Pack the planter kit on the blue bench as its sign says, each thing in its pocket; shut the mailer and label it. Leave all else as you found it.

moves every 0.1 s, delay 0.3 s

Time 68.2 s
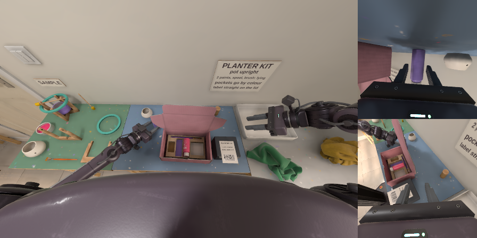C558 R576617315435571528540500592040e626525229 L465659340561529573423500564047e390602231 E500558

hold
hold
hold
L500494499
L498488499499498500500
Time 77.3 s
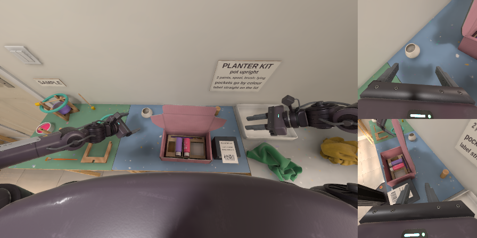C558 R576617315435571528540500592040e627525229 L435647338535570562558535427100e369555248 E500558

L512497529480514516500e541490574
L516498524481511513500
L518499520484509510500
L517505514487507506500
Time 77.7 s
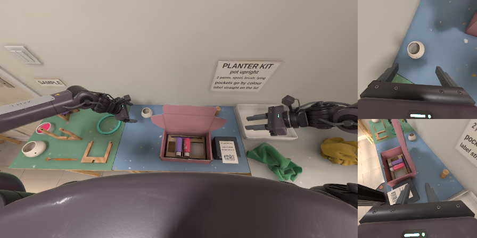C558 R576617315435571528540500592040e627525229 L433647351528588538532529410100e377553272 E500558

L514510509491504503500
L508512504495502502500
L504509502498501501500
L501506500
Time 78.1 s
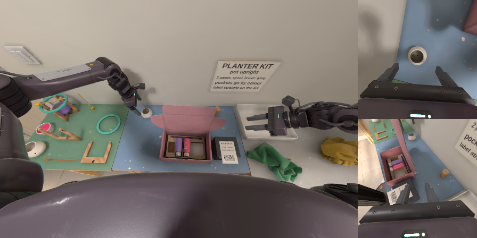C558 R576617315435571528540500592040e626525228 L441647362516599507511505401100e397551296 E500558

hold
hold
hold
L500505499
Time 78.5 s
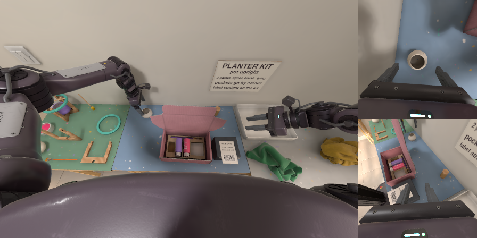C558 R576617315435571528540500592040e626525228 L444651364514599502509500400100e404553300 E500558

L500511499
L501516499
L501519499
L501521498
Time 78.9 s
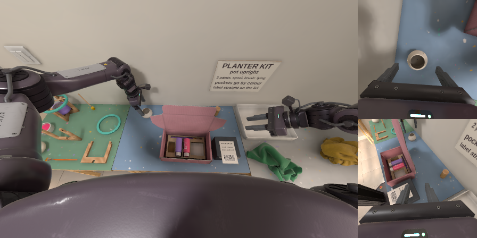C558 R576617315435571528540500592040e626525228 L444653364514599502510500400100e405554301 E500558

L501520499500500500494
L501516499
L501512499500501500488
L500508499
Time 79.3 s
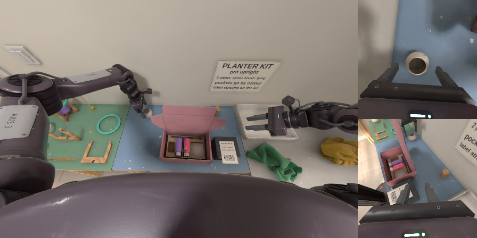C558 R576617315435571528540500592040e626525228 L445661364514599502509500400100e407558301 E500558

L500505498
hold
hold
L499499499500499500482
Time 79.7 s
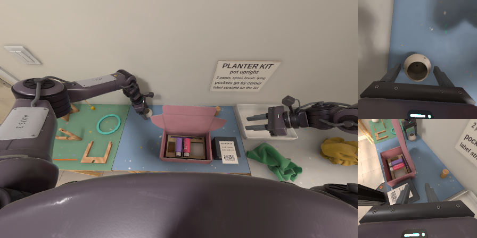C558 R576617315435571528540500592040e626525228 L446667364514599501508500400088e410562302 E500558

hold
hold
hold
hold
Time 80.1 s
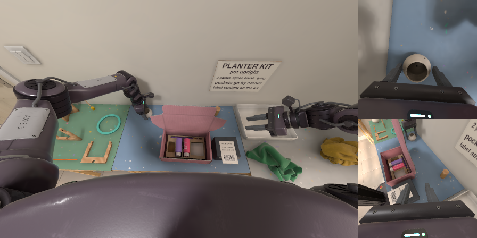C558 R576617315435571528540500592040e626525228 L446668364514599501509500400074e410562302 E500558

hold
L500495499
L499489498501501500500
L498482490503503499500
L497478479504505498500e472484487
L496476469506507498500
L497476461507509497500
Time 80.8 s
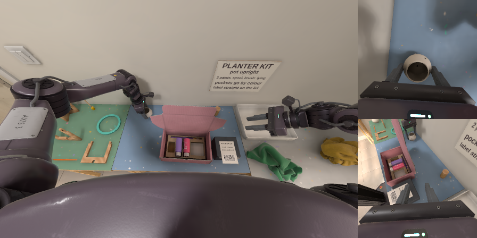C558 R576617315435571528540500592040e626525228 L446665363514599502509500400074e409561302 E500558

L499475456507510497500
L501475453507509497500
L504475450506508496500
L508476449504507496500e474493462
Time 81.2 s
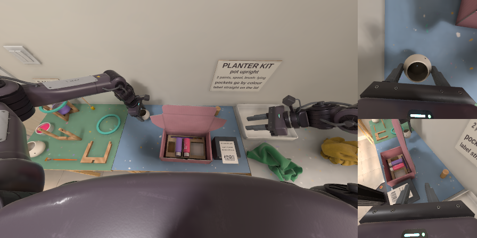C558 R576617315435571528540500592040e626525228 L444655351517598509498509400074e392554291 E500558

L515479448502505496500e481495468
L522482448501503496500e488497476
L532487453498499497500
L541491460495496497500
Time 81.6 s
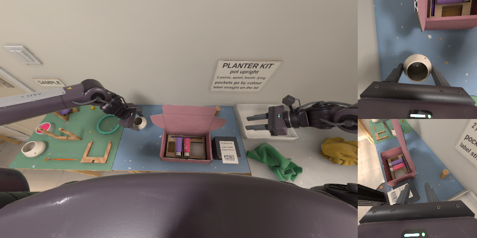C558 R576617315435571528540500592040e626525228 L446644330523596516487519403074e378550273 E500558

L548497469493493499500
L551502478493491500500
L553505486493491501500e544503558
L552506490493491501500e552502554
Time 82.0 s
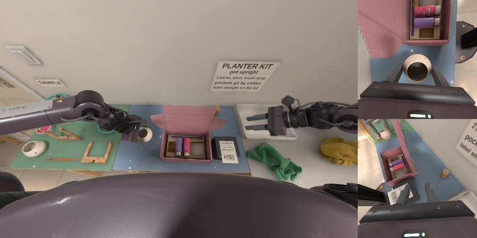C558 R576617315435571528540500592040e627525229 L460639310528595514489518402074e376550271 E500558

L552507494494491502500
L552507496495492503500
L553508498496493503500
L553509499497494503500
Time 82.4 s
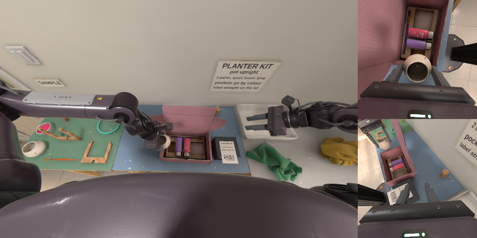C558 R576617315435571528540500592040e626525228 L483640302525597508503507400074e395551294 E500558

L550509500498495503500e561508516
L544509500498495503500e556506509
L536509500499497503500
L527509500500498502500
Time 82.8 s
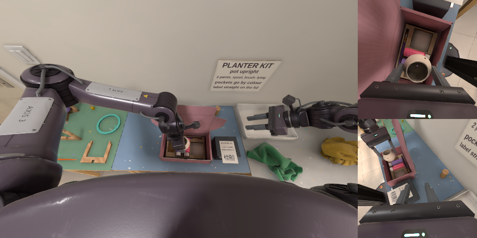C558 R576616315435571528540500592040e626525228 L507644302519598503514501401074e423556309 E500558

L516507500
L507505500
hold
L500500499
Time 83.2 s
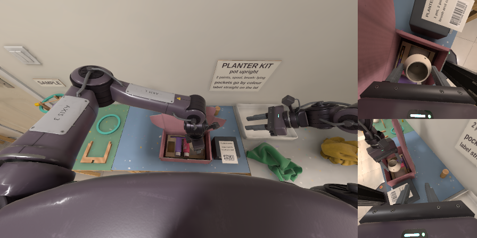C558 R575617315435571528540500592040e625525228 L523649302514599502519500402074e443559311 E500558

hold
hold
hold
hold
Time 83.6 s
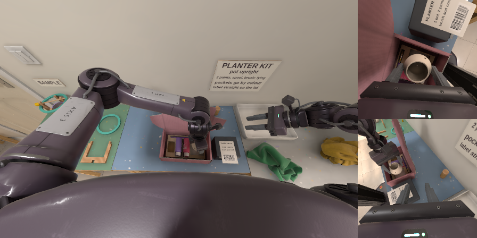C558 R575617315435571528540500592040e626525228 L526651303514599502519500402074e446560311 E500558

L498507499
L498515499500500501500
L498520499
L499522499
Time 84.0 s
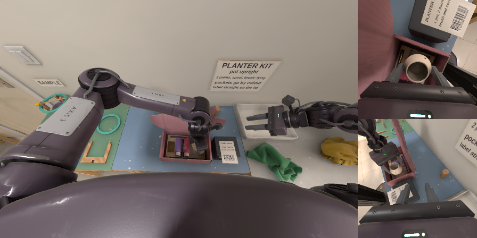C558 R575617315435571528540500592040e626525228 L526651303514599502519500402074e446560311 E500558

L499520499501500500500
L498514498
L499509498
L499506499
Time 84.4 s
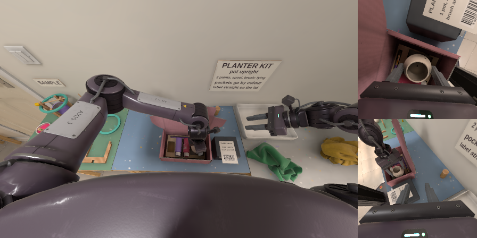C558 R575617315435571528540500592040e626525228 L525661303513599502519500402074e447565310 E500558

L499504500
hold
L499500499
hold
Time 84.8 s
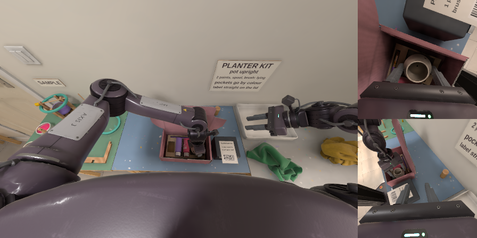C558 R575617315435571528540500592040e626525228 L525665302513599503519500402074e448568309 E500558

hold
hold
L499499499500500500510
L499499499500500500506
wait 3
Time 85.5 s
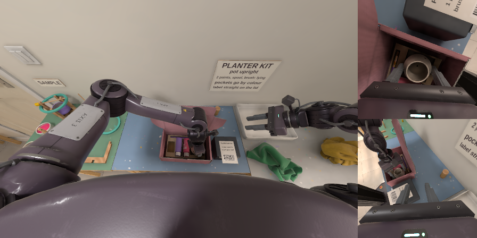C558 R575617315435571528540500592040e626525228 L525665302513599503519500402074e448568309 E500558

hold
hold
hold
hold
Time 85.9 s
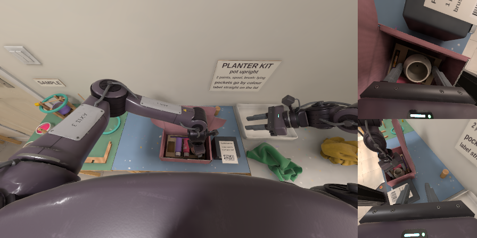C558 R575617315435571528540500592040e626525228 L525665302513599503519500402080e448568309 E500558

hold
R500505507508496503500 L499492499e502494501
R500511516516491506500 L499483499e499487503
R501516523522487506500 L500475500
R501518527528484504500 L496471499500502500500
R501518527532483501500 L476474497501508499500
R500517525535484497500 L455479496502515498500
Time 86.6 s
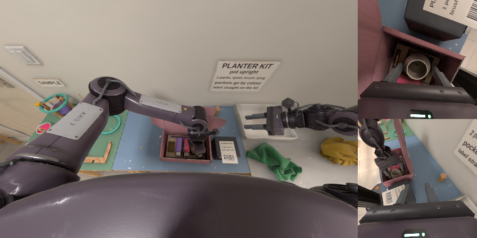C558 R576619319430564532534491594040e628530231 L525662303513599503519500402080e448566310 E500558

R498515523535484494500 L445482496501516496500
R498514521535485492504 L445484495499514494500e435483487
R500513519535485491500 L449485495498512493500e432486479
R501513516534485489510 L453484496498511492497e433489470
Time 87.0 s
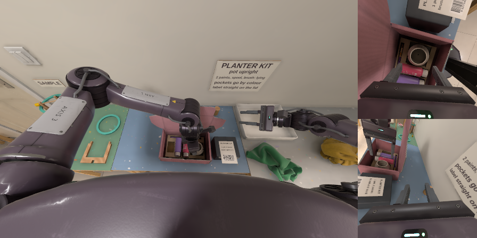C558 R576627329421548537514455588040e629548238 L518652302514599503511501401080e435558310 E500558

R501512516534485488500 L454482498497508490497
R500512515534485488506 L455480500496506489500
R499511514534485488500 L455479504496504487486
R499511513534484487506 L455478508495502486478
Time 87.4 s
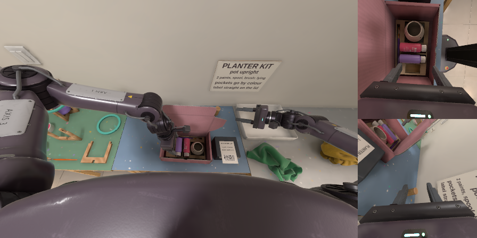C558 R577635340416536540485413547050e629563243 L493644300526597497488501401080e405552301 E500558

R499511513533484486500 L456475514495499484500
R500511513533484485504 L458472520495496482488
R500512513533484485500 L462472528496493481500
R500513513533483485500 L467472535497492481500
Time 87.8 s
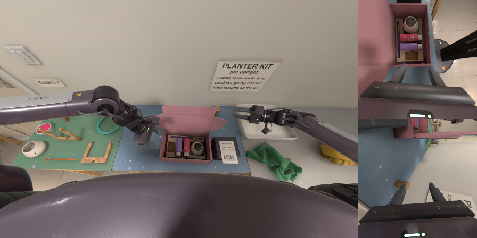C558 R577640347413532537463407492062e626571253 L474635302543589489481497402055e380550277 E500558

R499514514533482484500 L474474540499491483497
R499514514532482484500 L481478541500491485500
R499514513529483484500 L487484535501492489500
R499515512526484485500 L492488528503494493500
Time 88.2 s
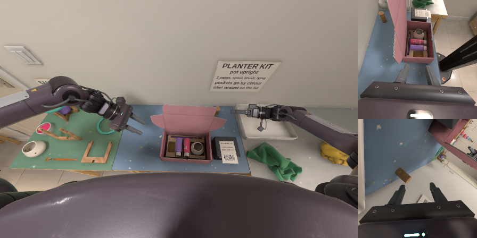C558 R577645352411534532454430446066e621573265 L458624313565575489488496401043e372550259 E500558

R498513510521486488500 L496492519503496495500
R497511509516489490500 L498496510
R496509506510493493500 L499498504501499499500
R496506502505497497500
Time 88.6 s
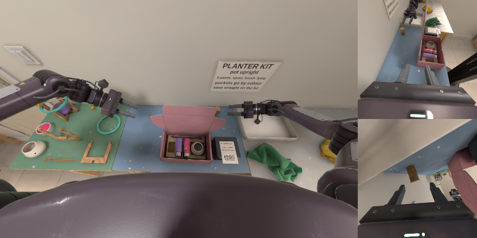C558 R577652358413542525462475411066e615572276 L451615329580560498499498400040e372550258 E500558

R498502500
R499500499500500499500
hold
hold
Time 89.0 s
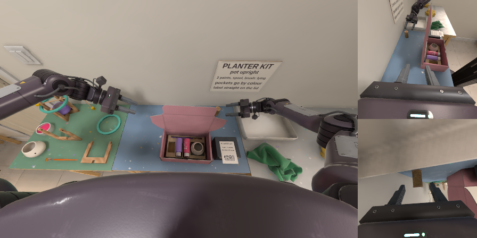C558 R576657362415548522475499403066e611573281 L450614334582557502502500400040e372551259 E500558

R500499499
hold
R499499499
R493502500
R486505502
R481507503
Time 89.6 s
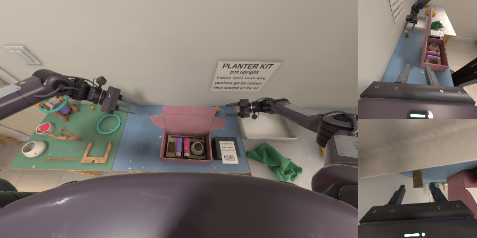C558 R576658363415549522475500403066e611573281 L450614334582557502502500400040e372551259 E500558

R479507504500501500492
R480507504
R485505503500500500483
R490503501
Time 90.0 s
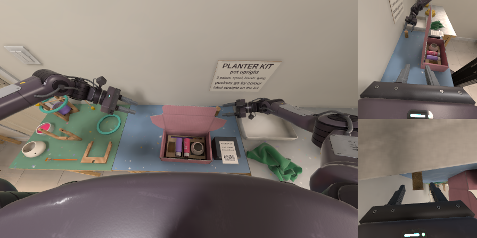C558 R570660364415549522475500403066e609575282 L450614334582557502502500400040e372551259 E500558

R494502500
hold
R499499499
R500499499500500500482
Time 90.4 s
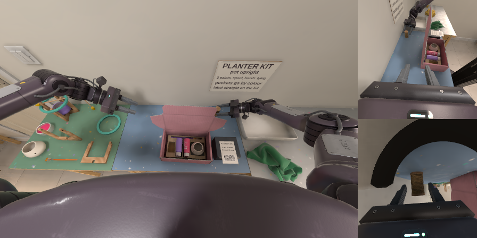C558 R564663366415549522475500403050e606577284 L450614334582557502502500400040e372551259 E500558

hold
hold
hold
hold
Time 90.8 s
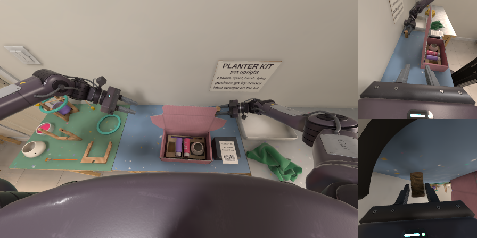C558 R563663366415549522474500403042e606577284 L450614334582557502502500400040e372551259 E500558

hold
R500494498
R500487497
R503478492497503501500
R507472483491507501500
R512470470484511500500
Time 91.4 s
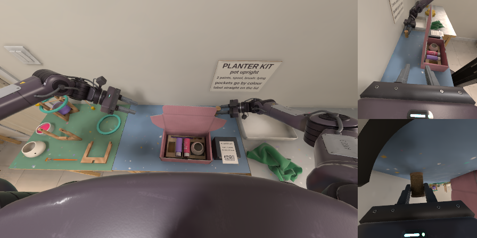C558 R563661366415549522474500403035e606577284 L450614334582557502502500400040e372551259 E500558

R514472460478514500500
R514476454473516499500
R512479453469517499500
R508483454466517499500
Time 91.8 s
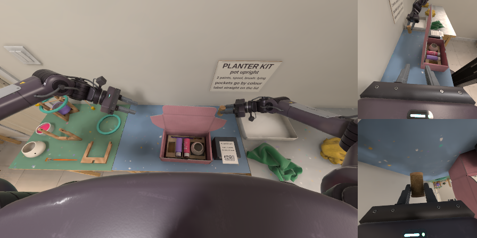C558 R566650356419553524462483409035e618567274 L450614334582557502502500400040e372551259 E500558

R505487454465518499500
R501489457464518499500
R497491459463518500500
R493493462463519501500
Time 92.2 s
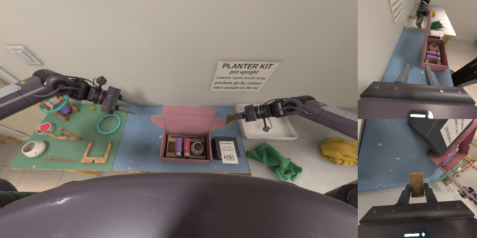C558 R571642339424563519443451435035e627558258 L450613334582557502502501400040e372551260 E500558

R489495465464519501500
R485497469465520502500
R481498473466522503500
R478499476468523503500
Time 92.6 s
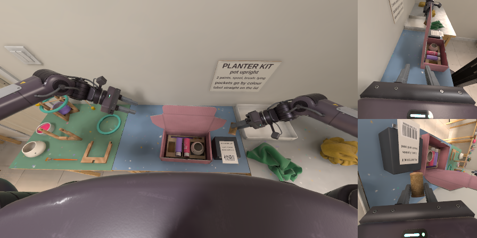C558 R569638319428569501431428496035e629554250 L450614334582557502502500400040e372551260 E500558

R476500480469524504500
R474501484471526504500
R472502486473528504500
R470502489474530503500
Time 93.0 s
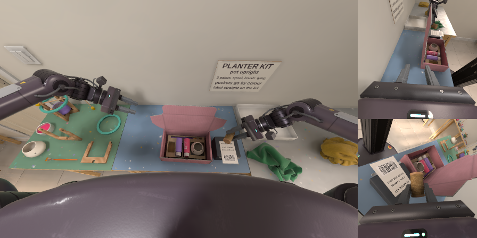C558 R560638308424564492443438553035e630554247 L450614334582557502502500400040e372551260 E500558

R468503492475531503500
R467504494478533503500
R467505496479534502500
R467506498480534500500
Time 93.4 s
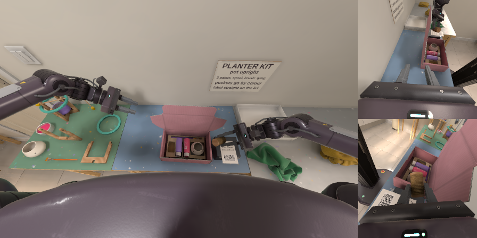C558 R547639303418558502478467592035e630554243 L450614334582557502502500400040e372551260 E500558

R468506499482534499500
R468507499485533499500
R470507500487531498500e494519527
R471507500488530497500 Le501496502
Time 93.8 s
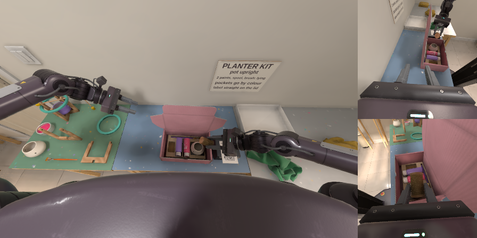C558 R533641302424560524529498596035e631555242 L450614334582557502502501400040e372551260 E500558

R472506501489529496500
R472507500490527495500
R473507501491525494500
R476506500493523494500
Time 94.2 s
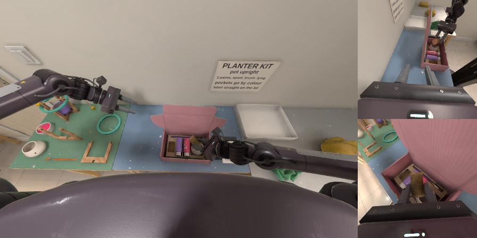C558 R519645302443570544570513570035e628563252 L450613335582557502502501400040e372550260 E500558

R479505500495520494500
R480504500496517495500
R482503500496515496500
R482504500496516495500
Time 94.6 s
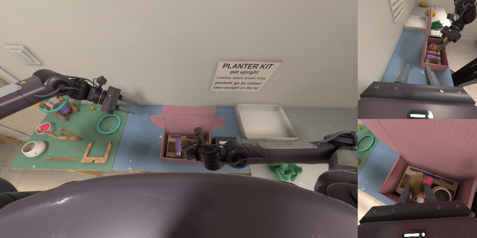C558 R507647302467579551591514539035e615580271 L450614334582557502502500400040e372550260 E500558

R480505501496518494500e437558464
R478505501496517494500e440538479
R480505501496514494500
R485504500498510495500
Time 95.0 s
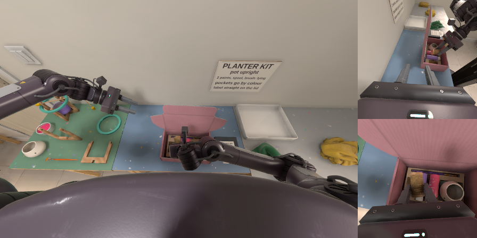C558 R498649303485585551599509514035e595608263 L450613334582557502502501400040e372550260 E500558

R492502499499506497500
R497501499
hold
hold
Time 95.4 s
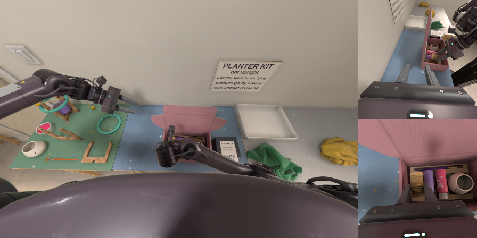C558 R490651304503587548600500494035e574619258 L450614334582557502502500400040e373550260 E500558

hold
hold
hold
hold
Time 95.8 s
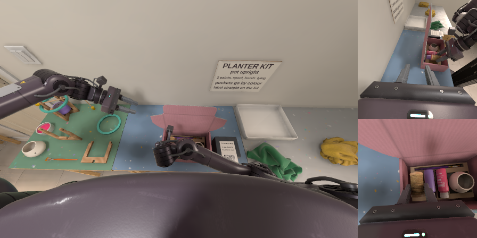C558 R489652304503588548600500493035e571620258 L450613334582557502502501400040e373550260 E500558

R501506499
R501514500501501500500
R501518501
R502519500
R501516499
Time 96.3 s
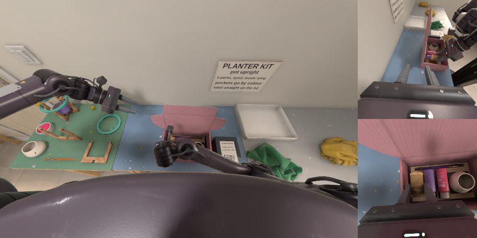C558 R489653304503588548600500493035e572619259 L450613334582557502502500400040e373550260 E500558

R501512499
R501508499
R501506499
R501504499
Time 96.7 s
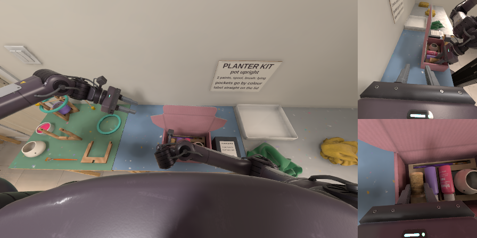C558 R490660304504587549600500492035e574617265 L450614334582557502502500400040e373550260 E500558

R501502499
R501500499501500500500
hold
hold
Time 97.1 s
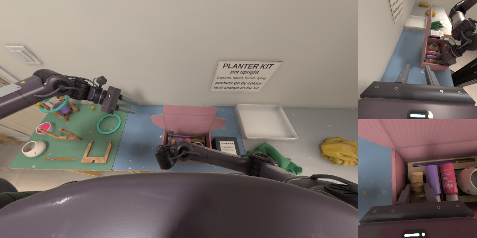C558 R490664304504587549600500492035e574616267 L450613334582557502502500400040e373550260 E500558

hold
R501500499500500500510
R501500499500500500504
hold
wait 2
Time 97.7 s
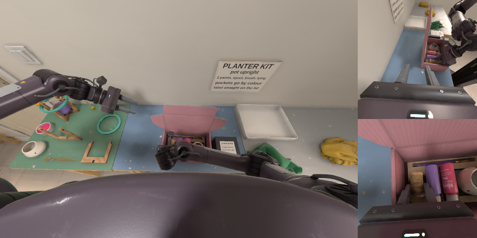C558 R490664304504587549600500492035e575615267 L450613334582557502502500400040e373550260 E500558

hold
hold
hold
hold
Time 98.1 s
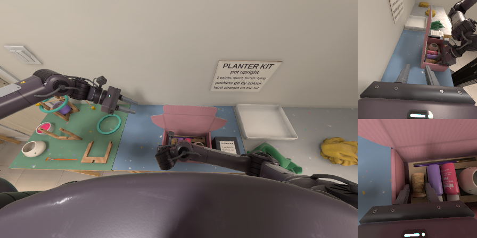C558 R490664304504587549600500492039e575615267 L450613334582557502502500400040e373550260 E500558

R500488499
R500476499
R500467497
R501463495
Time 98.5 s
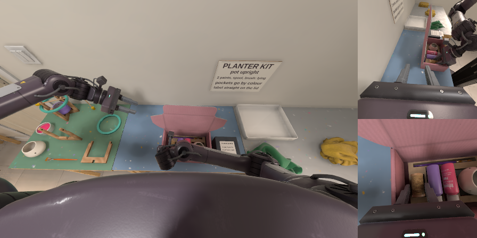C558 R490664304504587549600500492039e575615267 L450614334582557502502500400040e373550260 E500558

R501466493e487510479
R501473492
R500480493
R501488496
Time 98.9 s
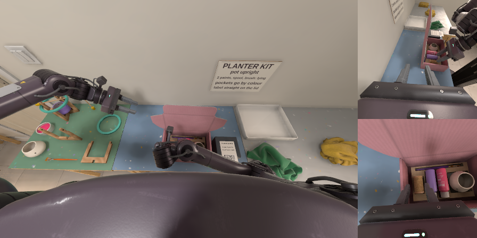C558 R489651303504587549600500492039e572619259 L450613334582557502502500400040e373550260 E500558

R501495497
hold
R501499499
hold
